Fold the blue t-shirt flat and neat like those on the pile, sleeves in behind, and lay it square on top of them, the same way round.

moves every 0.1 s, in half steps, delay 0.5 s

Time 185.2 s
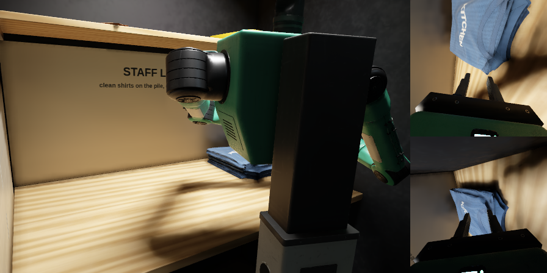C512 R608584604455567559541574447040e668574489 L563584569455567559540574447040e496532523

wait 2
R492498502493500495497 L495498503494500493497
R487500507485500489500 L488500511487500489500
R481500515480500484495 L484504518480500486500
R477504515478502482492 L482506520478502482492
R477504515475502481500e465484571 L482504520475502479500
R477504515473502479496e457482575 L480504521473502479496
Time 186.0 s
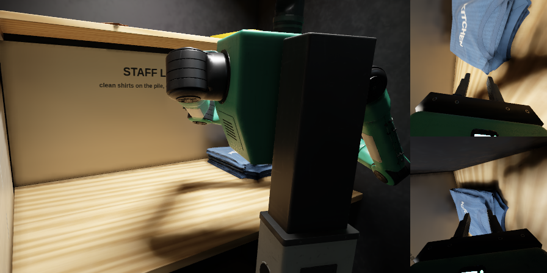C512 R607584604455568558542573446039e667573490 L563584569456568558542573446040e495533523

R475504518471502480500e452476578 L479506523472502477500
R473506518470502478495e448472579 L479508525472502477495
R473508518470500478500e443472574 L479510525470500478500
R475510518471500480497 L480514523470502478497
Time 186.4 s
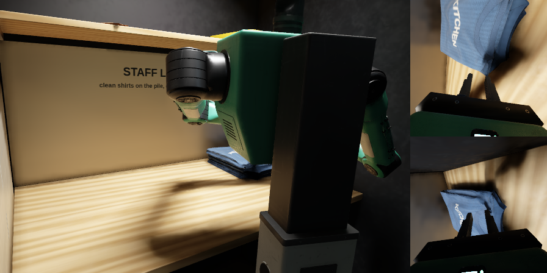C512 R603585608465582546549558435029e663570503 L559585574466582546549558435029e488533523

R477514515473502481500 L480518521475502479500
R478518513477502480497 L482520518478502482497
R480520511480500484500e455470547 L487520515480500486500
R486520509483500487500e468466540 L489520513483500487500
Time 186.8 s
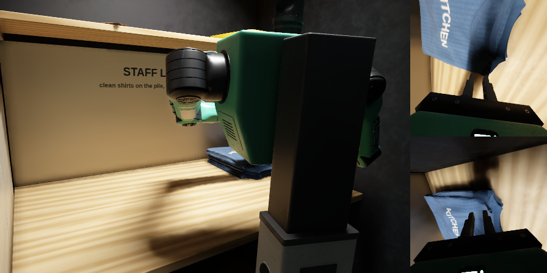C512 R599587611478593530555537425020e655566515 L556587579478593530555537425020e483534523

R493512504490500492500e481476525 L493514506490500492500
hold
hold
hold
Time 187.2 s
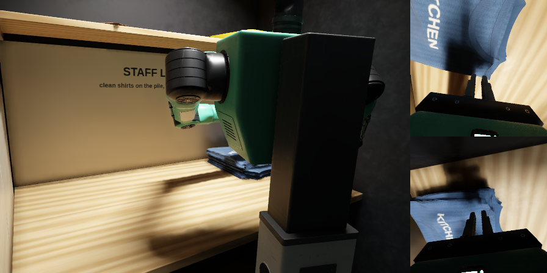C512 R594591615493599510558513420014e642559530 L552591584493599510558513419014e481537522

R500498498 L498500498
R498508498 L498508498
R498518498 L500518498
R498526498 L499524496
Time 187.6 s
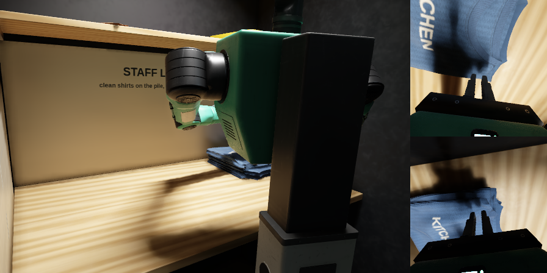C512 R593593616496600506558507419014e640556533 L551593585496600506558507419014e481538521

R500528498 L497526497
R499526496 L497526497
R499522496 L498522498
R498512498 L500514498
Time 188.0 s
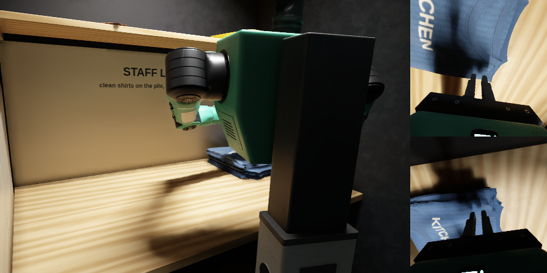C512 R593595616496600506558507419014e640556533 L551595585496600506558507419014e481538521

R498504498
L497500497
R499498496
R499498496 L497500497
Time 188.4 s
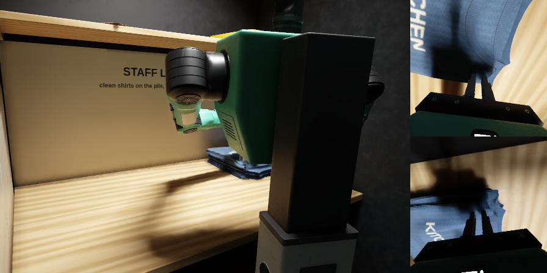C512 R593601616496600506558507419014e640558532 L551601585496600506558507419014e482541520

R500500498
R498500498
R498500498 L500500498
hold
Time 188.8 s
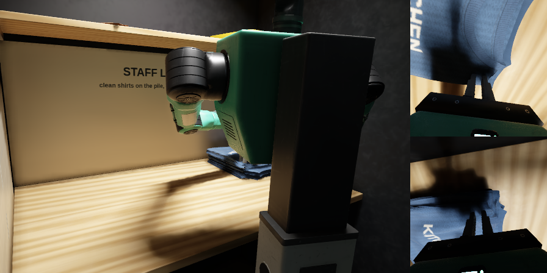C512 R593602616496600506558507419014e639558531 L551602585496600506558507419014e483542520

hold
hold
hold
R499498496 L498498498
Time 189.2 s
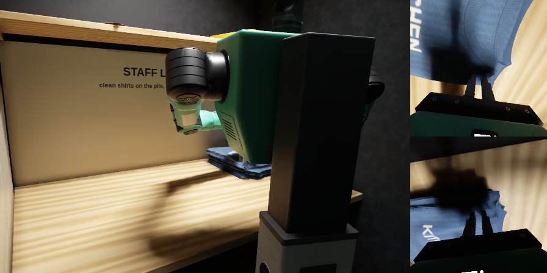C512 R593603617496600506558507419014e639558531 L551603586496600506558507419014e483542520

R499500496
hold
L499498496
R498498498 L499500496
hold
R498500498 L498498498
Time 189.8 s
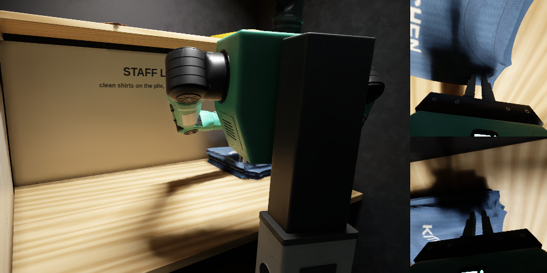C512 R593603616496600506558507419014e639558531 L551603586496600506558507419014e483542520

L498498498
hold
hold
R499498496 L499500496
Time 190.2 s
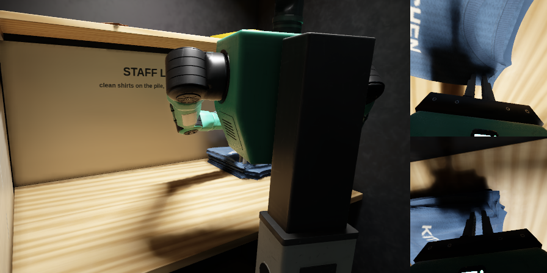C512 R593603616496600506558507419014e639558531 L551603586496600506558507419014e483542519

R499500496
hold
hold
L498498498
R498498498
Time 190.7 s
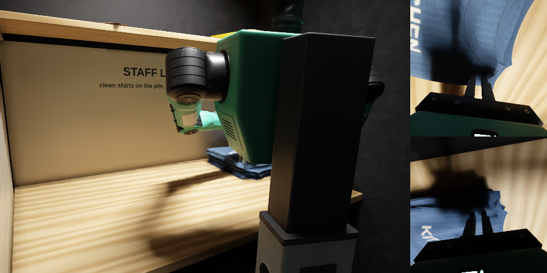C512 R593604616496600506558507419014e639558531 L551603586496600506558507419014e483542519

R498500498 L498500498
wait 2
L499498496
R500498498
R500500498
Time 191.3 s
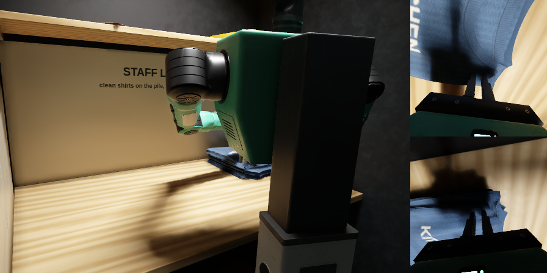C512 R593604617496600506558507419014e639559531 L551604586496600506558507419014e483542519

L498500498
hold
R497502497 L500504498
R497506497 L499506496
R500508498 L499506496
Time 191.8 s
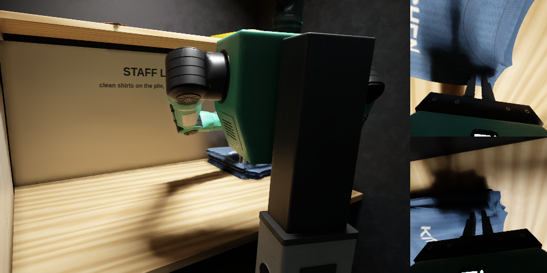C512 R593604617496600506558507419014e639559531 L551604586496600506558507419014e483542519

R500508498
R499504496
R499500496
R500500498
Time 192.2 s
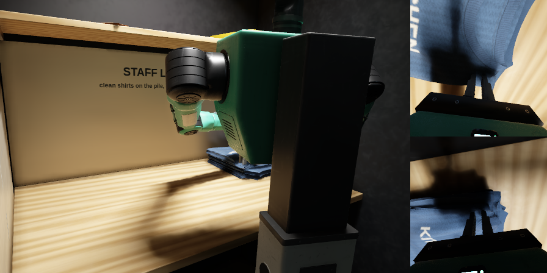C512 R593605617496600506558507419014e639559531 L551605586496600506558507419014e483543519

hold
hold
hold
hold
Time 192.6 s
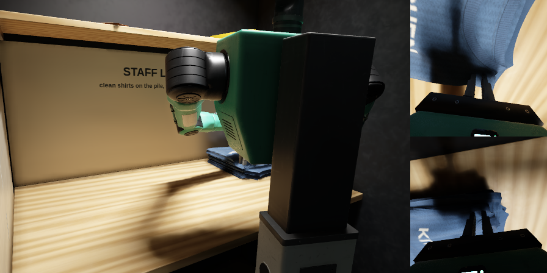C512 R593606617496600506558507419014e639559531 L551605586496600506558507419014e484543519

R499498496 L499498496
R503498493 L501498494
R504500491 L504500491
R506500488 L506500488
R505500487 L505498487
R507500486 L503498487
R506500490 L502500491
L501500494
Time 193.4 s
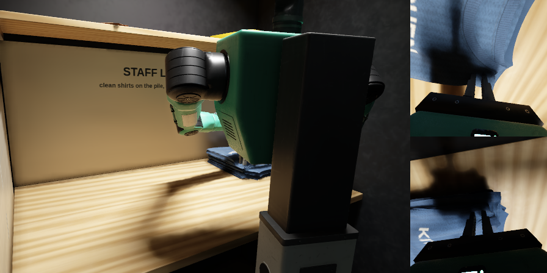C512 R593606616496600506558507419014e640559531 L551605585496600506558507419014e483543519

R501500496
hold
hold
hold
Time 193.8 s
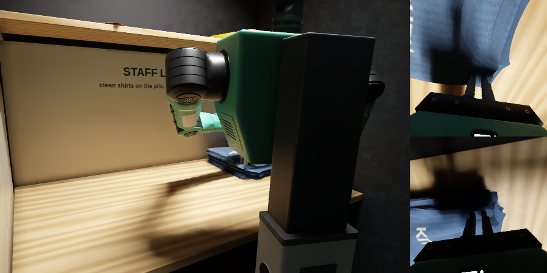C512 R594606614496600506559507419014e642560529 L552605583496600506558507419014e483544519

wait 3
R500500498498502498500 L500498498498500498500
R500502498490502494500 L500500498490500494500
R499502496485500489500 L499502496485500489500
R499504496480500486500 L497504497482500485500
R499502496480500486500 L498502498482500485500
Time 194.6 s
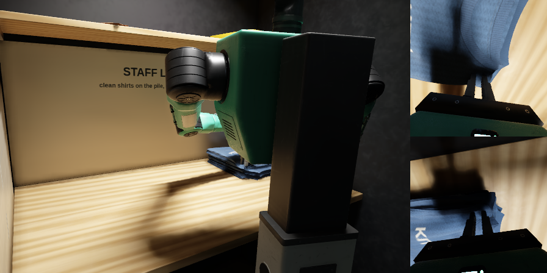C512 R595606614496600506558507419014e642560529 L552605583496600506558507419014e483544519

R501502496485500487500 L499504496485500489500
R501504496490500492500 L501504496490500494500
R503506493 L503504493495500497500
R506506488 L504504491
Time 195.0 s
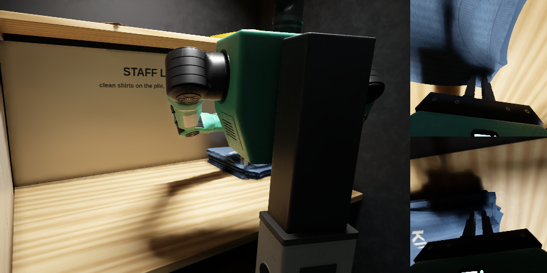C512 R595606614502600497558496419014e637557533 L552605583503600497558496419014e484544519

R507504486498500498500 L505504487
R507504486 L505502487
R505504487 L503502487
R506502488 L504502489
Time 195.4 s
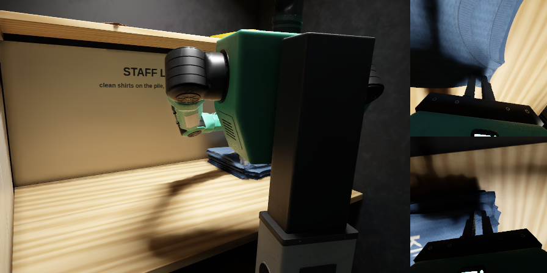C512 R595606614507599490558487419014e633554536 L553605583508599490558487419014e486544519

hold
R503504493
hold
hold
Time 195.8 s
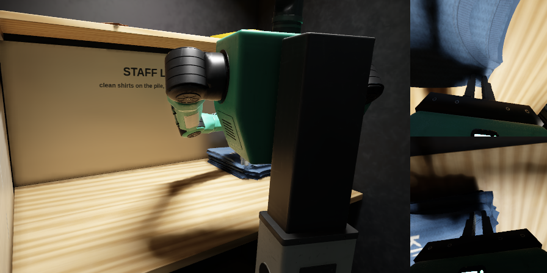C512 R595606613507599490558487419014e635555535 L553605581508599490558487419014e485544518

hold
hold
hold
hold
L501504496
hold
L499502496
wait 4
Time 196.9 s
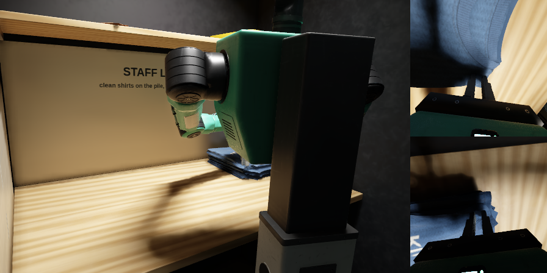C512 R596606612507599489558487419014e635555535 L554605581508599490558487419014e485545518

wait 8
L499504496
R503502493 L501504494498500498500
R504504491500500498500 L502504491495500497500
R504504491 L504502491495500495500
R504504491 L504502489493500495500
R506504488 L504504489
R506504488 L504504489
R506502488 L504504489498500498500
R506504488 L504502489
L504502489
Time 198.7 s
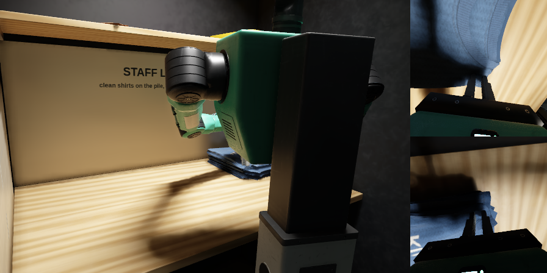C512 R596606611508599490558487419014e636556535 L554605580510599487557484420014e486545518

hold
hold
R503504493
hold
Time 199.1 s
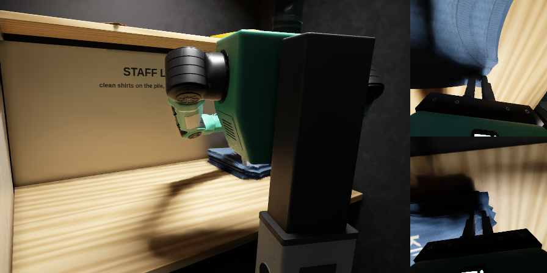C512 R597606610508599490558487419014e638556534 L555605579511598485557481420014e486545518

hold
L499504496
hold
hold
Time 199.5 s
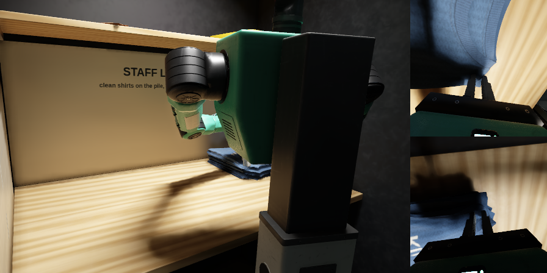C512 R597606610508599490558487419014e638556534 L555605578511598485557481420014e486546518

R501506494
hold
hold
hold
L499504496
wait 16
R501492496500500502500 L499494496502500502500
R501480496505500503503 L499482496507500505503
R501470496510500506500 L500470498510500506500
R499462496512500508505 L499462496512500508505
R497458497512500510500 L499460496512500510500
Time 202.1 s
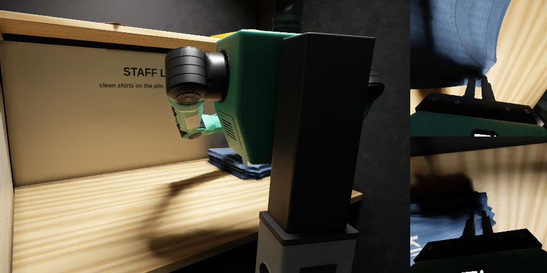C512 R597606610508599490558487419014e638556533 L555605578511598485557481420014e486546518

R497458495512500510510 L497458497514500509510
R494456493515500511500e521506485 L495458495517500511500
R493454489517500513514e522510481 L494458491517500513513
R491454486519500512500 L495456489520502514500
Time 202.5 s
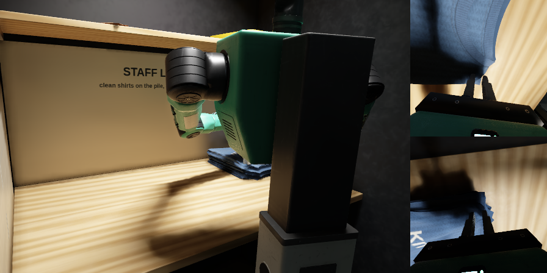C512 R598601609503600496558494419022e643556531 L556600578507599491558489419022e483544518

R490458484519502512500 L495458487520502514500
R493474489512502510500 L493474489512500510500
R497490495
hold
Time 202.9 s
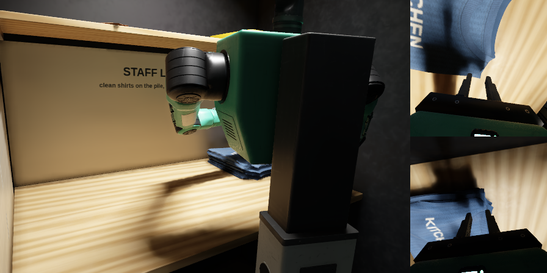C512 R597592608495600506558508419046e648557528 L555592577499600502558503419045e480541520

L498498500500500500500
hold
R499496496
L499498496
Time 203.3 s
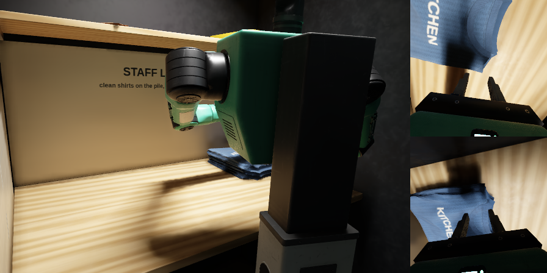C512 R596586606489598516556519420046e653558524 L554586576492599512557515419045e478539521

L499498496
hold
hold
R494476491510500506514 L496478493510500506515
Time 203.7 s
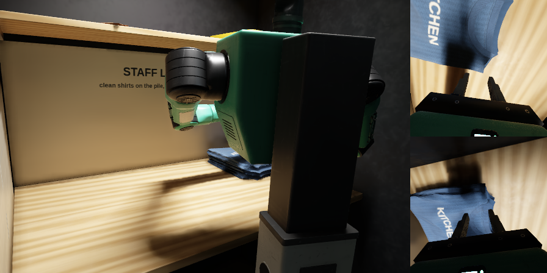C512 R596587607489598515556519420046e653558524 L554586576492599512557515419045e478538521

R488456484517500513528 L492460490520502514528
R487450480522500516500 L491452486524502517500
R488456482522500516518 L493458485524500517514
R490462484522502516500 L493462487524500517500e500472510
R491466486522502516513 L493464489524500517512e503468512
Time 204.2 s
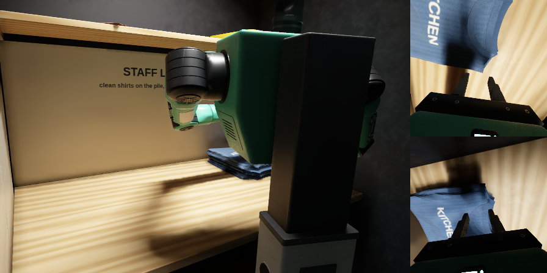C512 R595585606488598517556521420047e654558524 L554585576490599514557517420055e478538521

R491468486522500516500 L491466488524500517500e504474509
R490468484521500514510 L493470487524502517511
R490470484519500512500e512516471 L493474487522502516500
R493476487517500511500 L493476489517500513500e506472509
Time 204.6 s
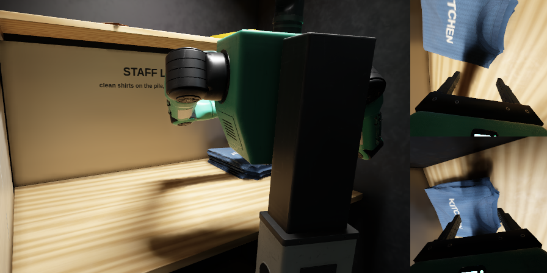C512 R593577603478593531553538424087e659559519 L553577573480593529554536424087e477534522

R494486493510500508500 L494486493510500508500e504474507
R497494497 L497494497505500503500
hold
hold
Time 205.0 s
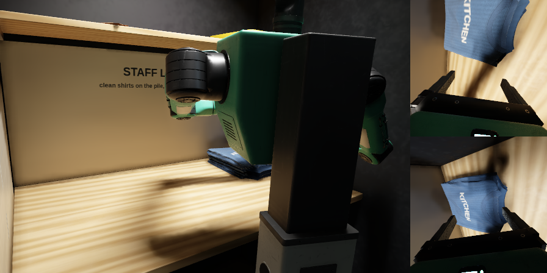C512 R592570600469584545548555431110e664562512 L552571571469583546547555431110e477529524

hold
hold
L498498498
L498500498
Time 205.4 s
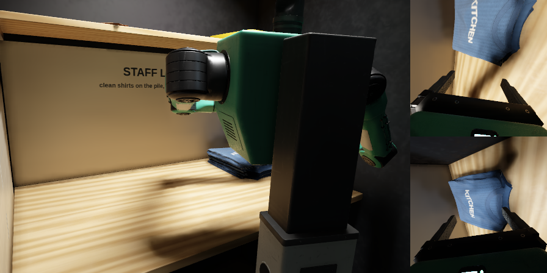C512 R591568599465579550545561435110e665564508 L551568570465579551545562435110e478524525

hold
hold
hold
hold
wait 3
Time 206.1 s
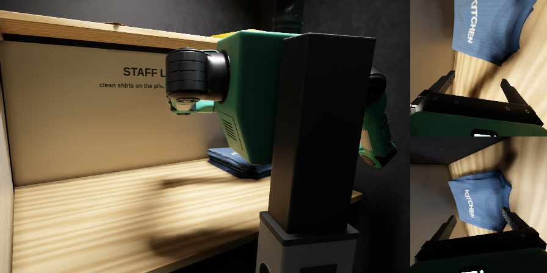C512 R591568599465580549545561434110e665564508 L551569571465579551545562435110e478524525

hold
hold
hold
hold
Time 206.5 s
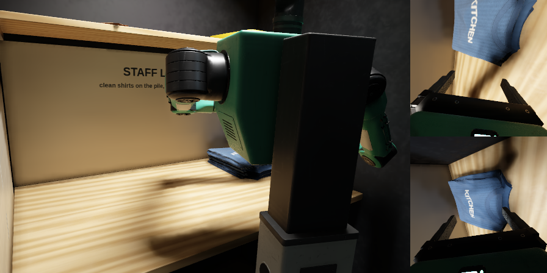C512 R591568599465580549545561434110e665564509 L551569571465579551545562435110e478524525

hold
hold
hold
hold
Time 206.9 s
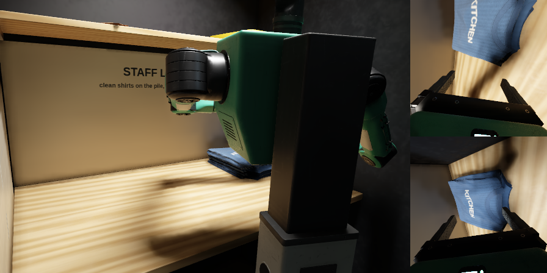C512 R591568599465580549545561434110e665564509 L551569571465579551545562435110e478524525

done
